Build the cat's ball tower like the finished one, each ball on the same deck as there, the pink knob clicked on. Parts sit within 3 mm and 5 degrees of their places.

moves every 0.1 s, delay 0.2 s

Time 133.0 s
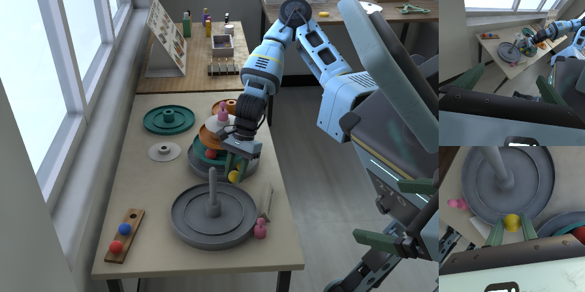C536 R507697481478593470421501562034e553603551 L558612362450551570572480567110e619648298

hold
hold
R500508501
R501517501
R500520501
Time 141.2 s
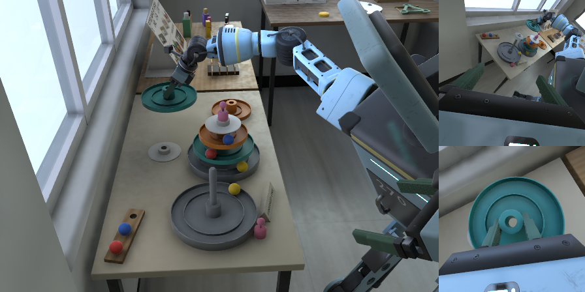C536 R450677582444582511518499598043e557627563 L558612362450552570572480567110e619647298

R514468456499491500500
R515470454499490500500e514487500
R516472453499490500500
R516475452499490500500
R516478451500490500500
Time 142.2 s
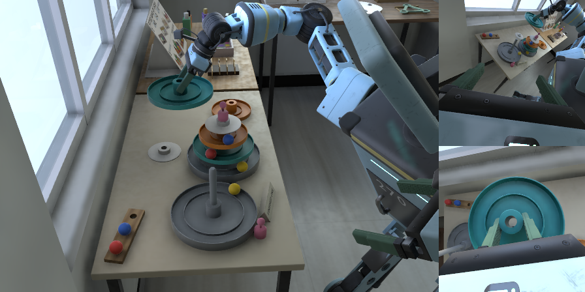C536 R466649535444582492484499599043e571609562 L558612362450552570572480567110e619647298

R519499447500491500500
R518504447499491500500
R518507447499491500500
R518511448500491500500
R518513449500491500500
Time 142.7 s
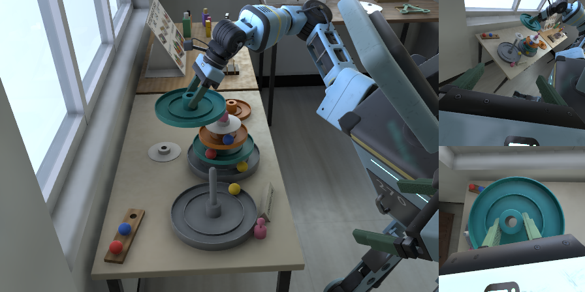C536 R475646507446582482468499595043e568607560 L558612362450552569572480567110e619647298

R518515449499491500500
R518516450499492500500
R517518452499493500500
R516520456500494500500
R512520468500495500500
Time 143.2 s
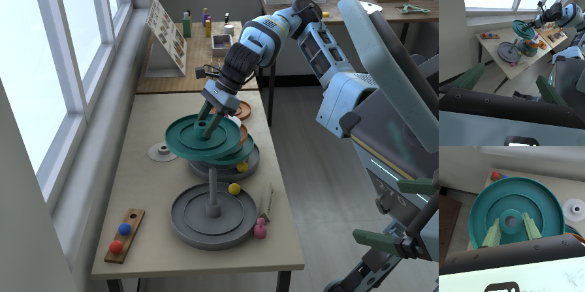C536 R485653479449582474453499588043e559603554 L558612362450552569572480567110e619647298

R507517481e489491485
R502510492499499500500e495495492
hold
hold
hold
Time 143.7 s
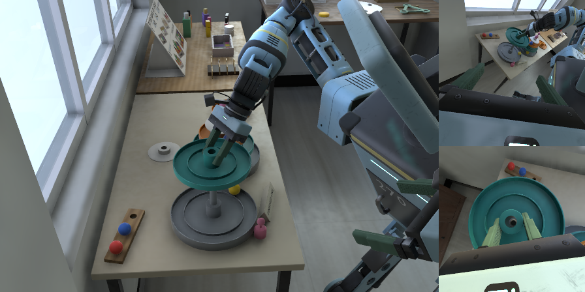C536 R491663462452582469445499584043e551596545 L558612362450552569572480567110e619648298

hold
hold
hold
R499499501
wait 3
R502504499
R503509499
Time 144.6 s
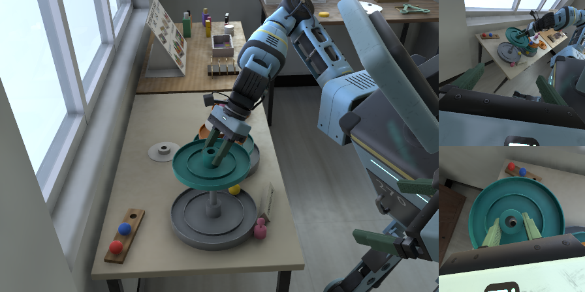C536 R491663462452582469445500584043e551597545 L558612362450552570572480567110e619648298

R502513500
R500516500
R500524500
R500532500
R501538500
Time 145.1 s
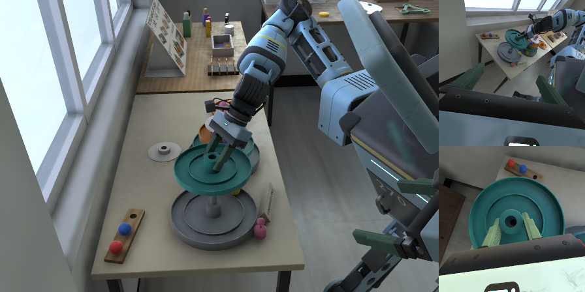C536 R492668462452582469445500584043e549598544 L558612362450552570572480567110e619648298

R500540500
R501540501e480523499
R501538501e481523498
R501529500
R500519500
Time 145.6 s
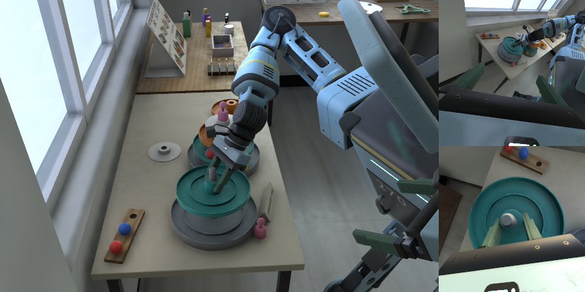C536 R491686462452582469445500584043e539607544 L558612362450552569572480567110e619647298

R500509500
R500502500500500500517
hold
hold
hold
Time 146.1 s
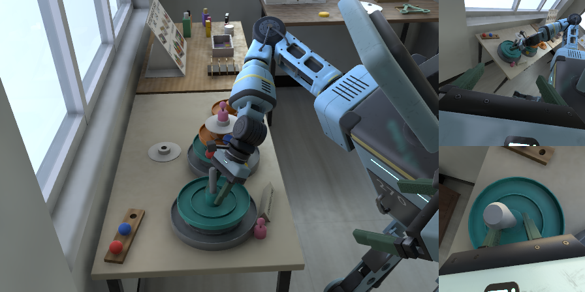C536 R491697462452582469445500584044e535613543 L558612362450551570572480567110e619647298

hold
hold
R500489500
R499475499500500500496
R496460497500497500500e519468497
R491452495500495500500e522461491
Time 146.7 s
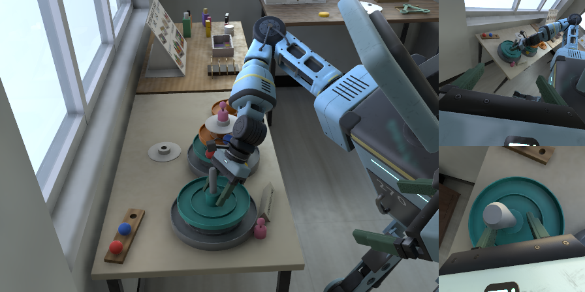C536 R491696462452582469446500584060e535612543 L558612362450552570572480567110e619647297

R480455489500493500500
R468467483500492500500
R459491478499491500500
R455512476499491500500
R454522476499491500500
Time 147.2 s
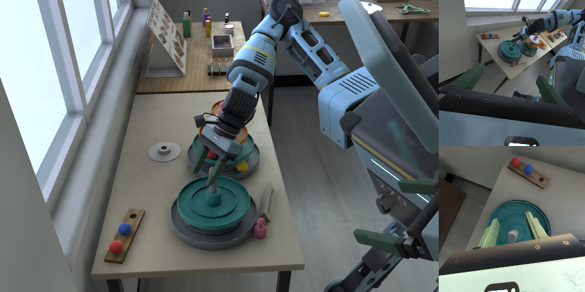C536 R483675457455582465438500578056e542597538 L558612362450551570572480567110e619647298

R454523475499491501500
R454524476500491501500
R454525476500491501500
R453525476499491501500
R453525477499491501500
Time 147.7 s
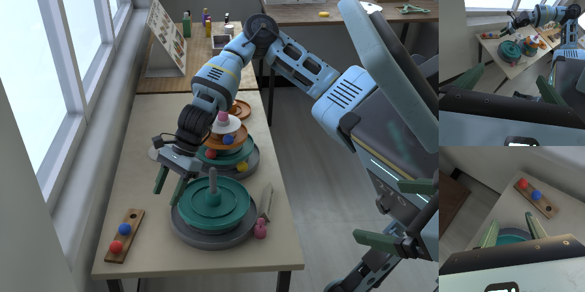C536 R459683444461582457425500567056e523607523 L558612362450552569572480567110e619647298

R455524477500492501500
R458523478500493500500
R466519483
R476515489500498500500
R487508494500499501500
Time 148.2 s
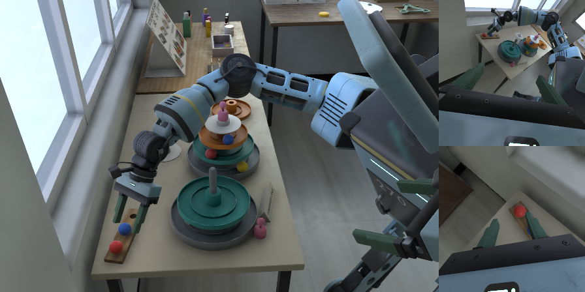C536 R435695431468581451416500554056e509628505 L558612362450552569572480567110e619647298

hold
hold
hold
R500506501
R500513501
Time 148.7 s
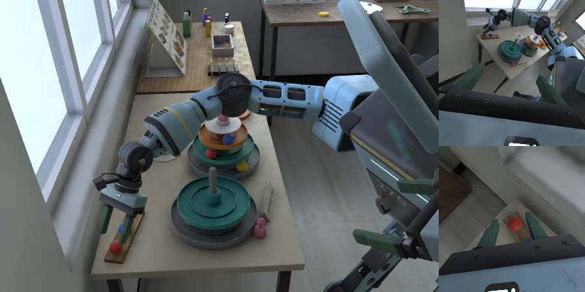C536 R428699428469581450415500553056e507635497 L558612362450552570572480567110e619647298

R500521501
R500524500
R500521500
R500515500
R500507500
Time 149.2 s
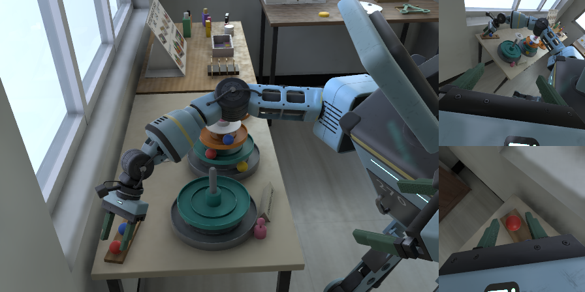C536 R428706428469581450415500553056e507640496 L558612362450551570572480567110e619648298

hold
R500500500
R500500501500500500494
hold
R500500500500500500494
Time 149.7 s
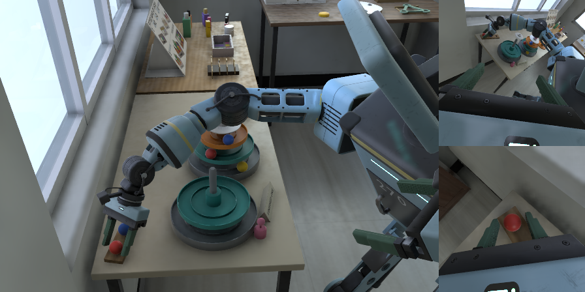C536 R428711428469581450415500553056e506642495 L558612362450551570572480567110e619647298

hold
R500500500500500500494
hold
R500500500500500500494
R500500500
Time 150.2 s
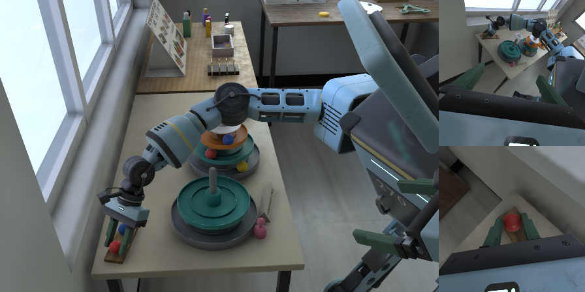C536 R428711428469581450415500553040e506642496 L558612362450551570572480567110e619647298

R500500500500500500494
hold
R500500500500500500494
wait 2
R500489501
R502477504
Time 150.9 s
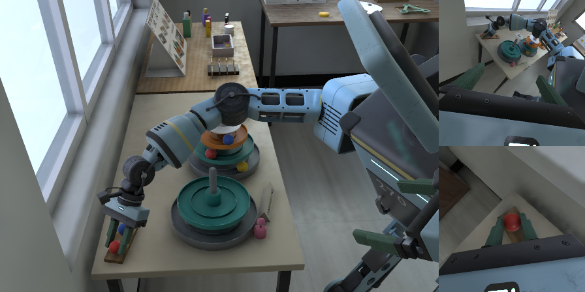C536 R428711428469581450415500553034e506642496 L558612362450551570572480567110e619647298

R506464512500500499500
R511458520501501499500e507471528
R516459530502501499500e511471537
R520465537502501498500
R522471542502501497500
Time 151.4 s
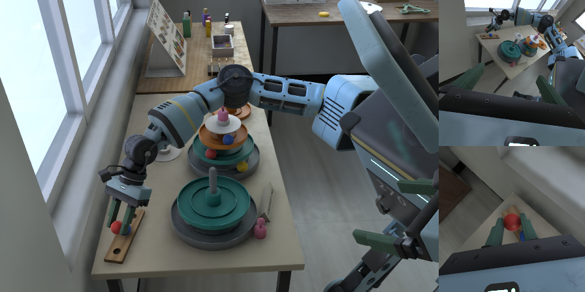C536 R431695435469581451416500554034e508632503 L558612362450551570572480567110e619647298

R524475544502501498500
R527480544503501498500
R530483543503501498500
R535486541503502497500
R540489537503502497500e531508545
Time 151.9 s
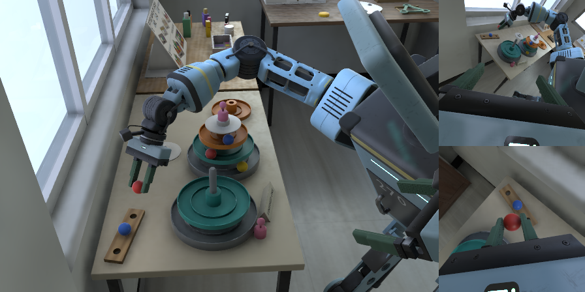C536 R444681457470584455417500555034e519621526 L558612362450551570572480567110e619648298

R546494531503501498500
R549499525503501498500
R552503518502501497500
R554507512502501497500
R555510507503501498500
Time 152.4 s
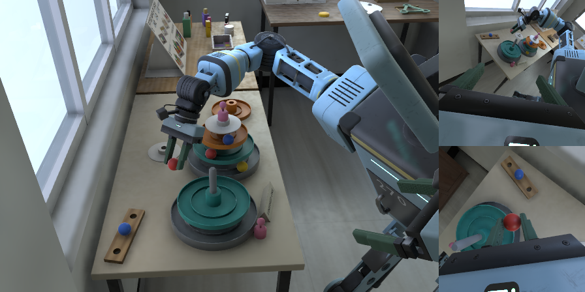C536 R465677473471587459418500558034e535627550 L558612362450551570572480567110e619648298

R555513505503501498500
R553516504503501498500
R549519504502501498500e521543507
R535520503
R521519502
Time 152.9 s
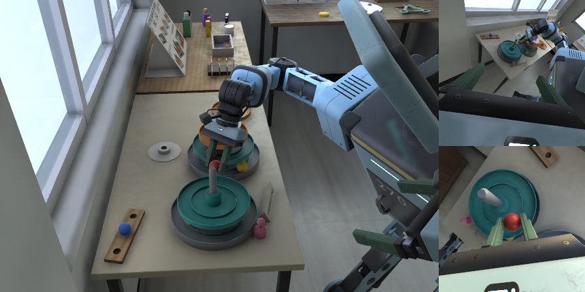C536 R496684477473589464420500560034e548651561 L558612362450551570572480567110e619648298

R509511501501500499500
hold
R500501500
hold
R500502500
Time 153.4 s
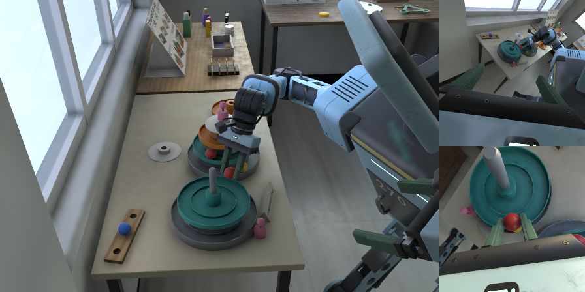C536 R504690478474590465420500560034e554661562 L558612362450551570572480567110e619647298

R501509501
R501517501
R500520501
R500518501
R501511500
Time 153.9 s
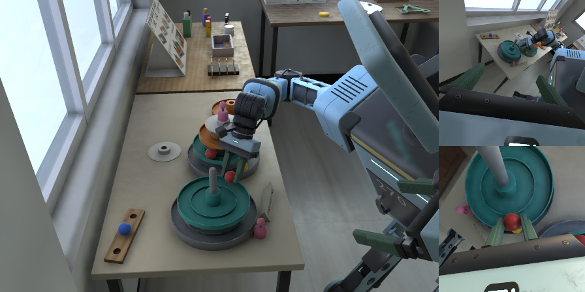C536 R504694478474590465420500560034e556663562 L558612362450551570572480567110e619647298

R500504500500500500516
R500500500
hold
hold
R500500500
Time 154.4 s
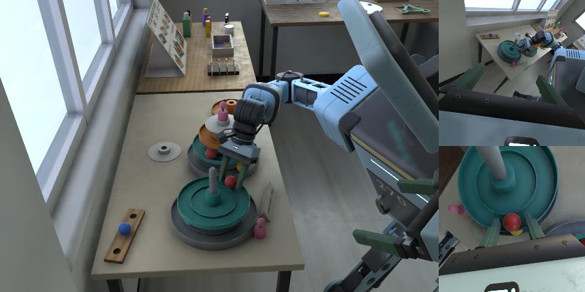C536 R504699478474590465420500560050e557665563 L558612362450551570572480567110e619647298

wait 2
R501489502
R502476504500501500514
R501462508500504500500
R500453512500507500500
R498449518500509501500
R495450523500510501500
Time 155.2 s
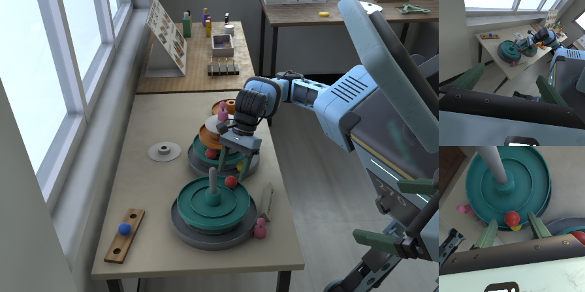C536 R505689480473590466422500562064e556664562 L558612362450551570572480567110e619648298

R490455530500510501500
R485461536500511500500
R480472543500512500500
R476482547500512501500
R473494549500512501500
